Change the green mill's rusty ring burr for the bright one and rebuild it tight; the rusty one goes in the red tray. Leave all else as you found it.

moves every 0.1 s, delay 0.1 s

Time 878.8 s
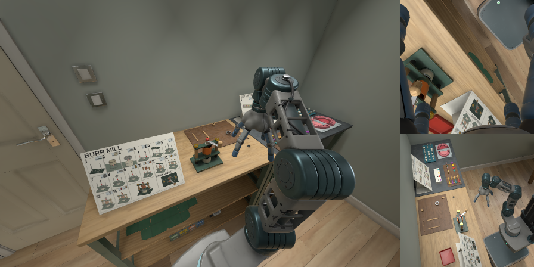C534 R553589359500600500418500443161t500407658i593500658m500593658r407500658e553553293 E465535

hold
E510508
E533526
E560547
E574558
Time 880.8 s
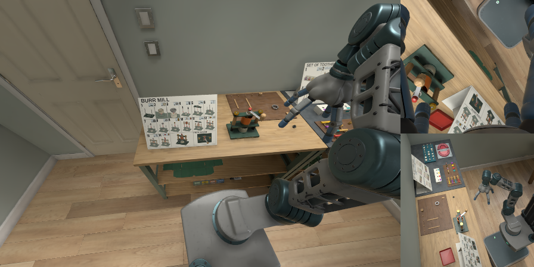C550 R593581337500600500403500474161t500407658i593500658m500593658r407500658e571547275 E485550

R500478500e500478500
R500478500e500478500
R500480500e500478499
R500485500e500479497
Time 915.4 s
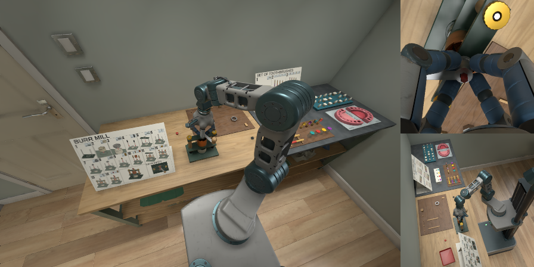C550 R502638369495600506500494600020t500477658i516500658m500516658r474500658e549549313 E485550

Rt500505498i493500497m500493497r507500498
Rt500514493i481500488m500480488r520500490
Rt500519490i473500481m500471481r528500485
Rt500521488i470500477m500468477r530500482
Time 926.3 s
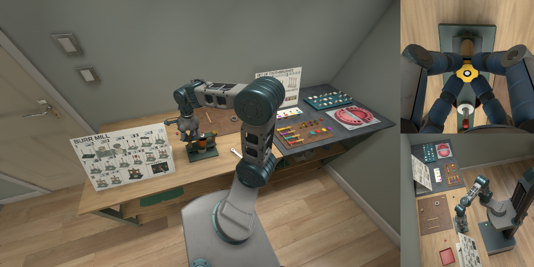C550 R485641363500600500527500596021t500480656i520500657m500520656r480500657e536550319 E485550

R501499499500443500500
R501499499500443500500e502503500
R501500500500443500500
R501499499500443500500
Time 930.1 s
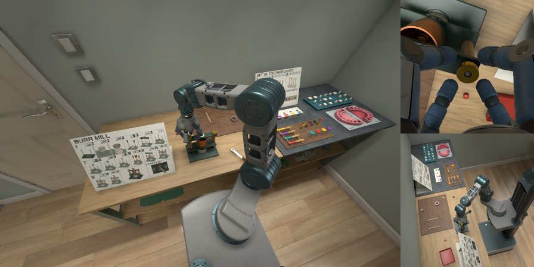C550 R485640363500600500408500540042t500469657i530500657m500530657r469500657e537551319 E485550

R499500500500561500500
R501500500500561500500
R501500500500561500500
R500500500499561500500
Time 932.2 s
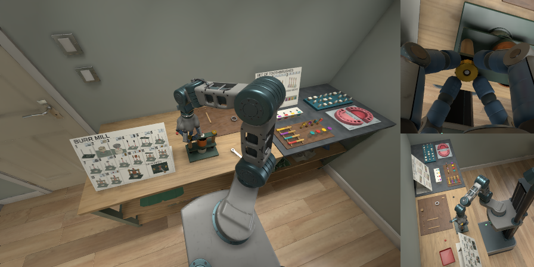C550 R485640363500600500597500476026t500477657i523500658m500522657r478500657e536550319 E485550

R500500500500452500500t500505496i490500494m500492495r509500494
R500500500500441500500t500509495i485500491m500486492r514500492
R500500500500439500500t500510495i484500491m500486492r515500492
R500499500500439500500
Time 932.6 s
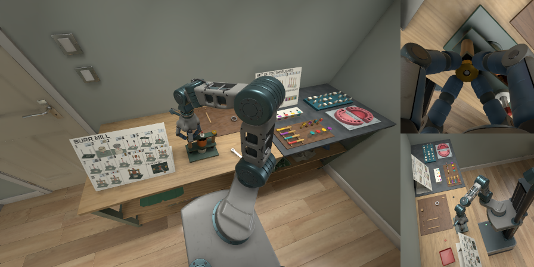C550 R485641363500600500590500544023t500478656i521500657m500520656r479500656e536550319 E485550

R500499499500439500500t500509496
R500499499500439500500
R500499499500438500500
R500499499500438500500e503504500
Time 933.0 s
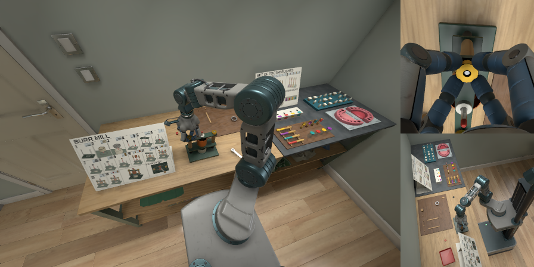C550 R485641363500600500522500598023t500478656i521500656m500520656r480500656e536550319 E485550

R500499499500439500500
R501499499500439500500
R501499499500439500500
R501499499500439500500
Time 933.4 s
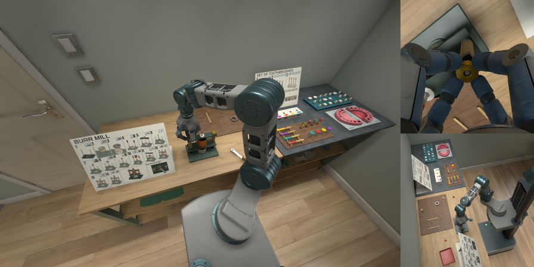C550 R485641363500600500446500584023t500479656i521500656m500520656r479500656e537551319 E485550

R501499499500439500500
R501499499500439500500
R501499499500439500500
R501499499500439499500
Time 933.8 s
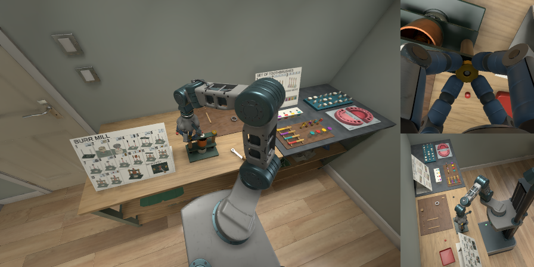C550 R485641363499600500400499500023t500479656i521500656m500520656r479500656e537551319 E485550

R501499499500439499500
R501499500500439500500
R501499500500439500500
R501499500500439500500
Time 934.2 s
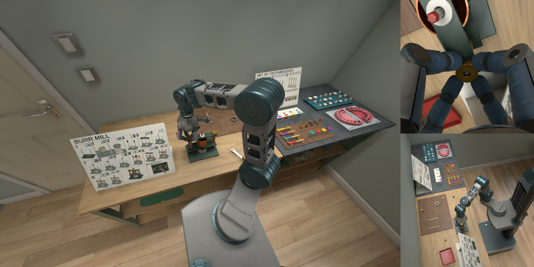C550 R485641363500600500429500429023t500479656i521500656m500520656r479500656e537551320 E485550

R501499500500439500500
R501499500500439500500
R501499500501443500500e503504498
R501499500500464500500
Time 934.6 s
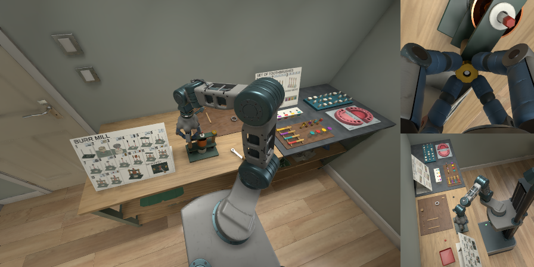C550 R485641363500600500511500401023t500479656i521500656m500520656r479500656e536551320 E485550

R501499500500487501500
R501499501500498500500
hold
hold
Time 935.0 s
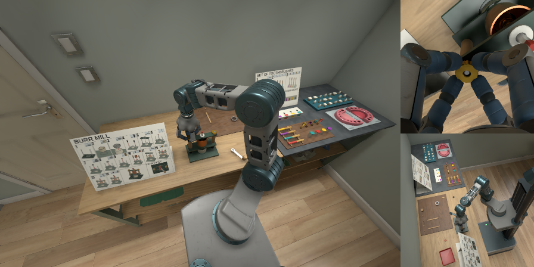C550 R485640363500600500543500410023t500478656i521500656m500520656r479500656e537552319 E485550

R501499500500502500500t500507497i489500495m500490495r511500495
R501499500500503500500t500502499i496500498m500497498r504500498
R501499500500504500500t500499500i501500500m500501500r499500500
R500499500500509500500t500497500i503500500m500503500r497500500
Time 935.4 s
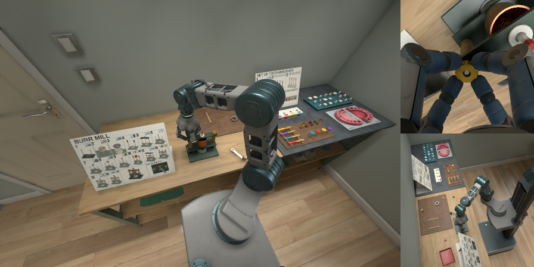C550 R485640363500600500541500409024t500478656i521500656m500521656r479500656e537552319 E485550

R500499500500528500500t500495500i505500500m500505500r495500500
R500499500500549500500t500493500i507500500m500507500r493500500
R500500500500559500500t500495501i506500501m500506501
R500501500500561500500m500504501r496500501
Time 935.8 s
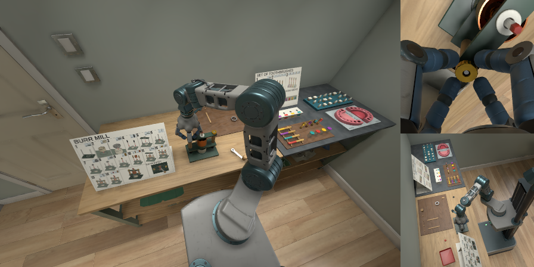C550 R485640363500600500503500400034t500472656i526500656m500526656r473500657e537552319 E485550

R500500500500561500500i502500501
R500500500500561500500m500502501
R500500500500561500500
R500500500499561500500
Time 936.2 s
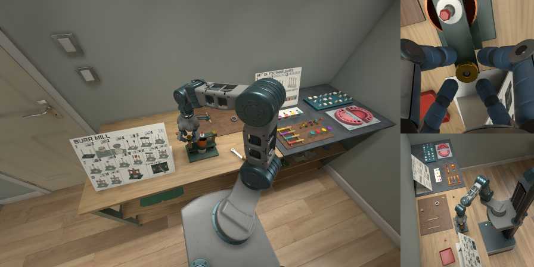C550 R485640363500600501417500444041t500470657i530500657m500530657r469500657e537551319 E485550

R500500500499561500500
R500500500500561500500
R500500500500561500500
R500500500500561500500
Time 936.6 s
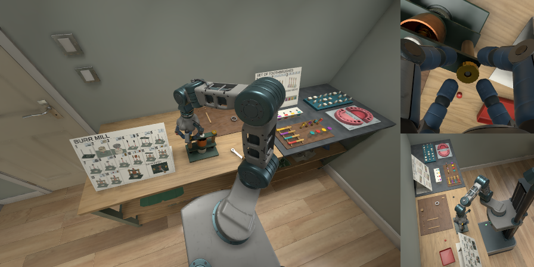C550 R485640363500600500404500530042t500470657i530500657m500530657r469500658e537551319 E485550

R500500501500561500500e501503501
R500500500500561500500
R501500499500561501500
R499500500500560501500
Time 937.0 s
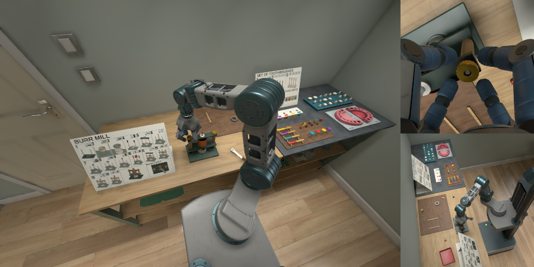C550 R485641363500600500464500593042t500470657i530500657m500530657r469500658e536551319 E485550

R499500501500560500500
R501499500500561500500
R501499500500561500500
R500500500500561501500
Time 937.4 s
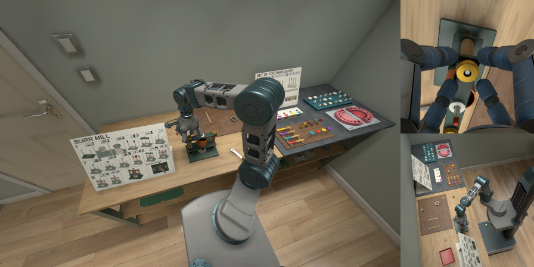C550 R485640363500600500549500587042t500470657i530500657m500530657r469500658e536551319 E485550

R500500500500561500500
R500500500500561500500
R500500500500561500500
R500500500500557500500
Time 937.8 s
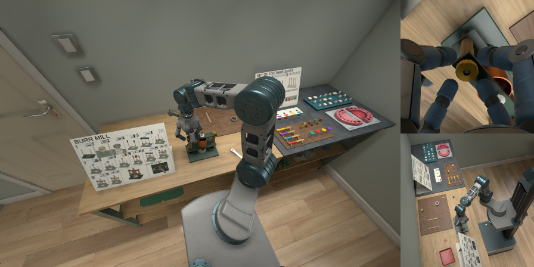C550 R485640363500600500596500527042t500470657i530500657m500530657r469500658e536550319 E485550

R500500500500536500500
R500500500500514500500
hold
hold
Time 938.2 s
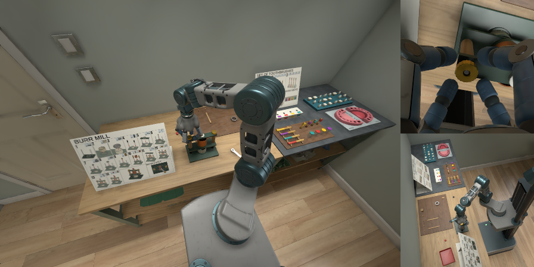C550 R485641363500600500596500472042t500470657i530500657m500530657r469500658e536550319 E485550

R500500500500498500500t500505500i494500500m500494500r506500500
R500500500500497500500t500511500i488500500m500488500r512500500
R500500500500497500500t500511500i488500500m500488500r512500500
R500499500500492500500t500502500i497500499m500497499r503500499e502503500
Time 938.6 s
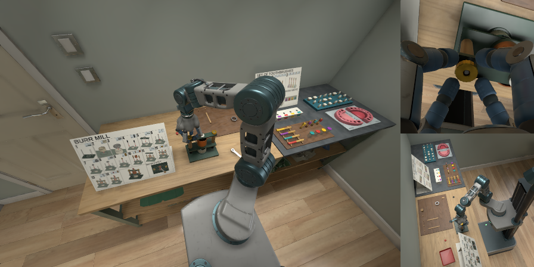C550 R485641363500600500597500475027t500477658i523500658m500523658r477500658e536550319 E485550

R500500500500472500500t500504497i493500496m500494496r507500496
R500500499500452500500t500508495i486500492m500487492r514500492
R500500500500441500500t500511494i483500491m500485492r516500491
R500499499500439500500
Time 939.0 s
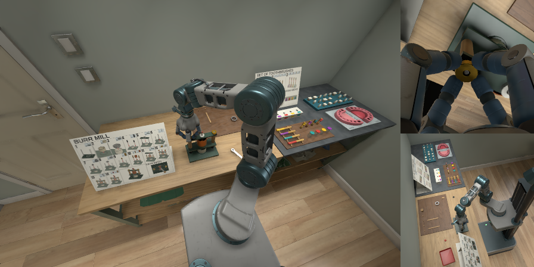C550 R485640363500600500599500512023t500478657i521500657m500520656r479500657e536550319 E485550

R500499499500439500500t500509496
R500499499500439500500
R500498499500438500500
R501499499499438500500
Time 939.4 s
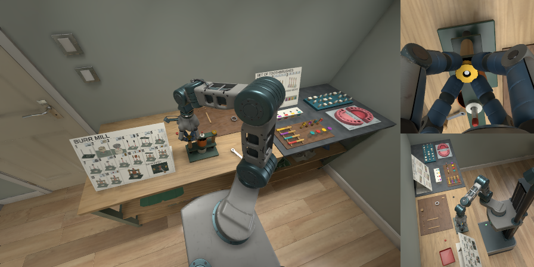C550 R485640363500600501553500585022t500479656i520500657m500520656r479500656e536550319 E485550

R501499499499439500500
R501499499500439500500
R501499499500439500500
R501499499500439499500
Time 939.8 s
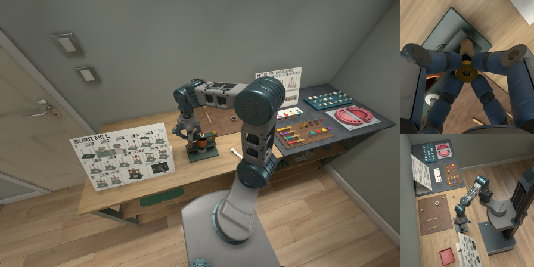C550 R485640363499600500456499590022t500479656i520500657m500520656r479500656e537550319 E485550

R501499499500439499500
R501499499500439500500e502503500
R501499500500439500500
R502498500500439500500
